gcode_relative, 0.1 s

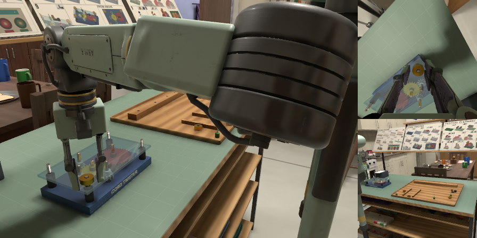R 509 226 83, 1 0 -100, 63 78 1, 34. Base. Camera 127 559 384, 44 -82 -36, -88 -47 0

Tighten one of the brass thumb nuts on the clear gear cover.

G91 G1 X0.0 Y0.0 Z0.0 A0.0 B0.0 C0.0 S22.4
